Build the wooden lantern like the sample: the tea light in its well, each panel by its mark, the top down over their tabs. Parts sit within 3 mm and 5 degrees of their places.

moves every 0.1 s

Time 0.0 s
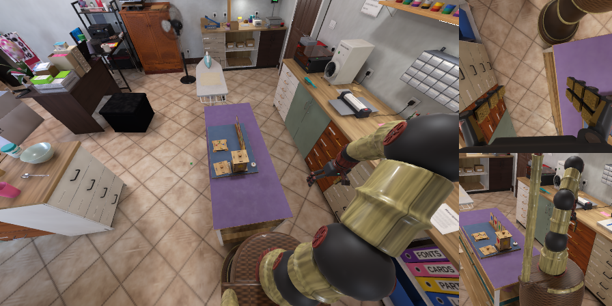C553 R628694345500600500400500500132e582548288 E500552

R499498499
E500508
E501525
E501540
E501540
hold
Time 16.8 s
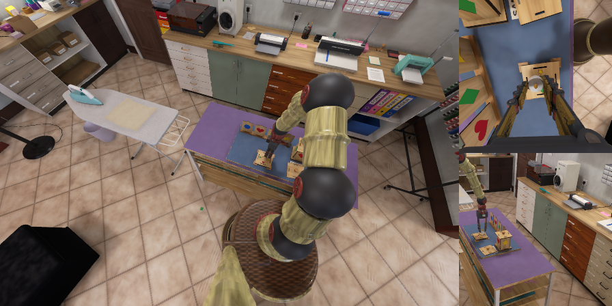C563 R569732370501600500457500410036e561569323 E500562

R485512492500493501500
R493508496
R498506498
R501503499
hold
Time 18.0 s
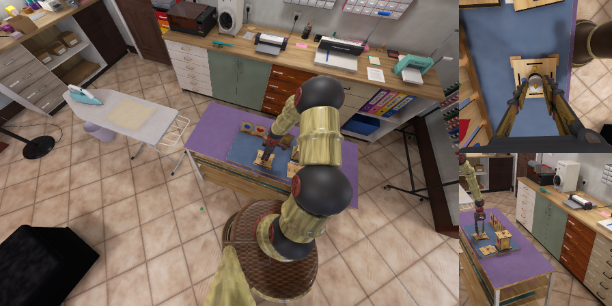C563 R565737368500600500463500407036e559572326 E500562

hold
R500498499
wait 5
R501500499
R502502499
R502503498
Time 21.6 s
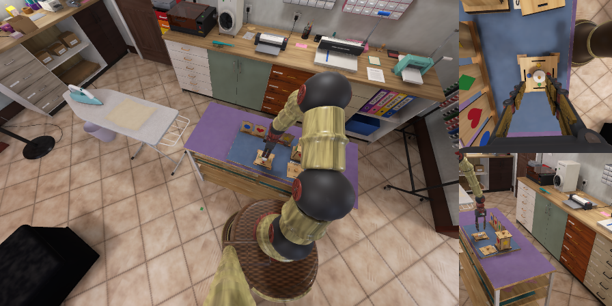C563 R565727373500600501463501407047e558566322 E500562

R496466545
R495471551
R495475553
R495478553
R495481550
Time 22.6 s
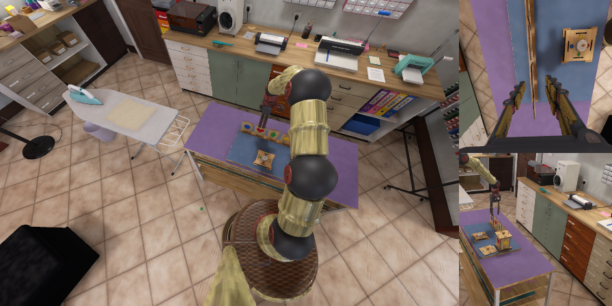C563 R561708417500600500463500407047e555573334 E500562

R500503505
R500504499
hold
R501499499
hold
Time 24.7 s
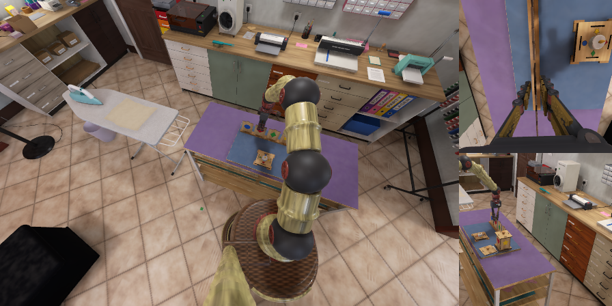C563 R560723419500600500463500407021e555584340 E500562

R501499498
hold
hold
hold
hold
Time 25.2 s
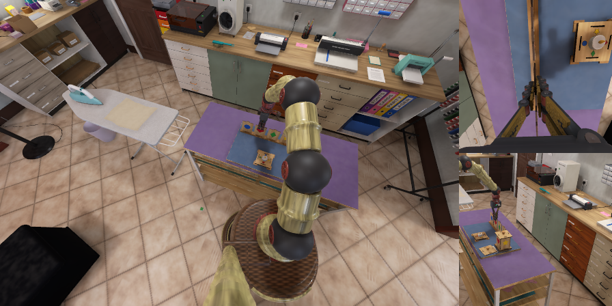C563 R560724419500600500463500407003e555584340 E500562

hold
hold
R501497499
R501492499
R501487498
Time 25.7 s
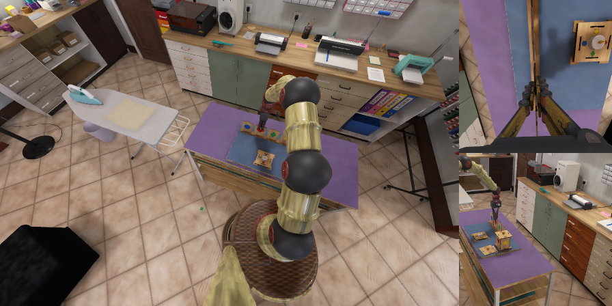C563 R560723419500600500463500407003e555583339 E500562

R500482495
R500479490
R501479477
R501481463
R501483449
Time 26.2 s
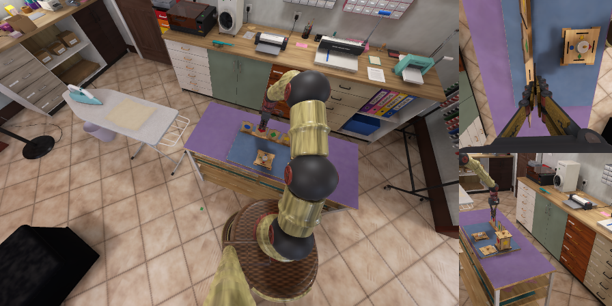C563 R560714410500600501463501407003e555572331 E500562

R501483441
R501485437
R501487436498500500500
R501491436
R501495437
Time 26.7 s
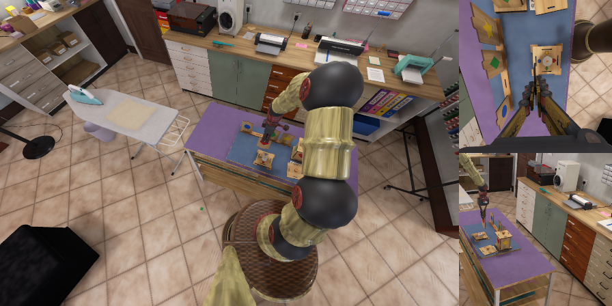C563 R560707379500600501463501407003e554556313 E500562

R502501441
R502508448
R501516462
R501521476
R501519489499501501500
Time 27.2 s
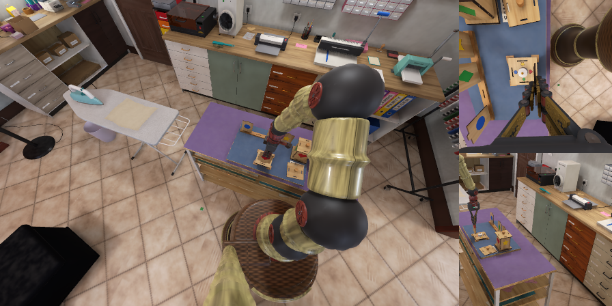C562 R560713357500600500463500407003e555552306 E500562

R501512496
R500505498500500500500
R500500498
hold
hold
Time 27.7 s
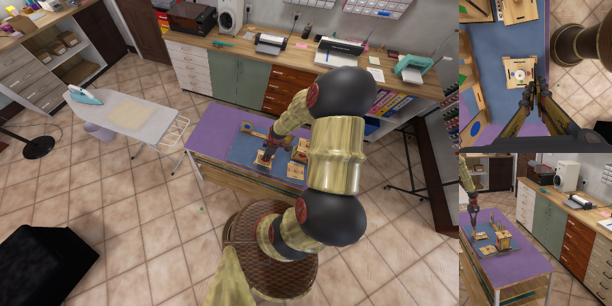C563 R560717356500600499463499407003e555554308 E500562

R502499501
R503500504
R503501505
R502501504
R502501502
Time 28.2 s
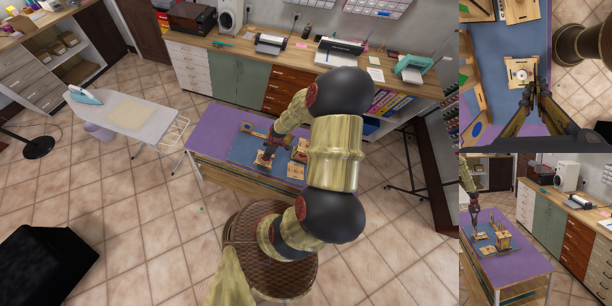C563 R561718358500600499463499407003e556555309 E500562

R502501500501500500500
R501502499
R500503499
R500504499
R501504499
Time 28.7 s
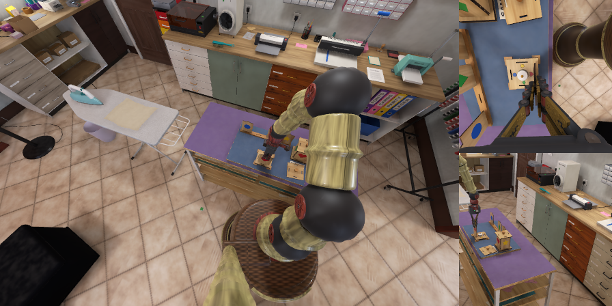C563 R561720358500600500463500407003e556557311 E500562

R501504499
R501505499
R501505499
R501504499
hold
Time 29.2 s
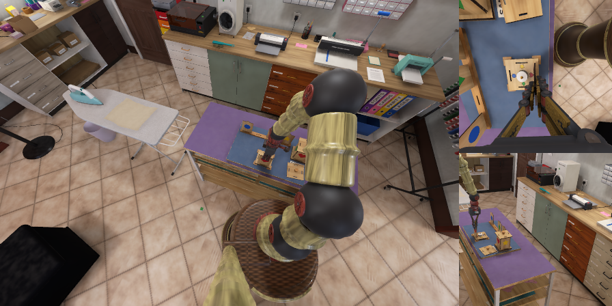C563 R561723358500600500463500407003e556559313 E500562

hold
R500500498500500500510
R500500498500500500503
R500499499
R501493499
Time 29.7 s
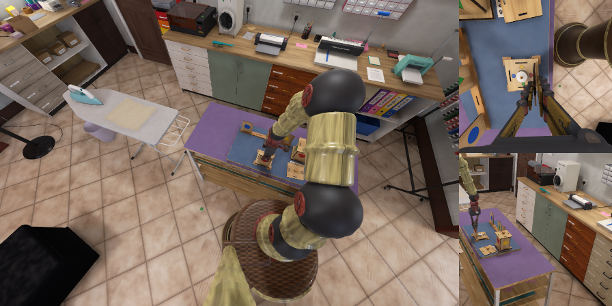C563 R561723358500600500463500407012e556559313 E500562

R501485499
R501474498
R500469498
R500472499
R500482499
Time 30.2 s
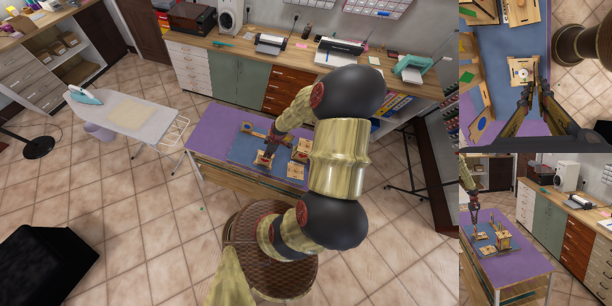C562 R561711358500600500463500407008e555552305 E500562

R501491501
hold
hold
hold
R504498501500500500513
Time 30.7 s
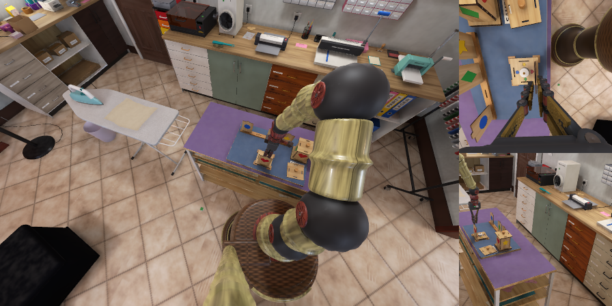C563 R561710358500600500463500407008e555551304 E500562

R509497506
R516497514
R524498521
R532499530
R539498536
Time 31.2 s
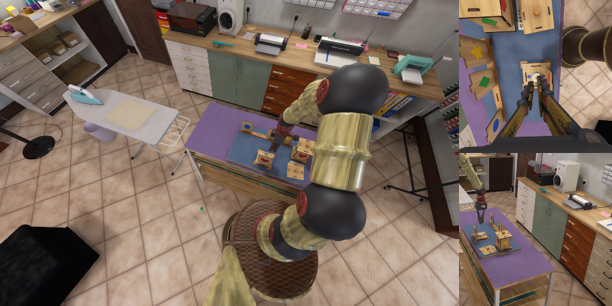C563 R573709369500600499463499407008e560554309 E500562

R542498539
R543498540
R543498540
R543498540
R539499536
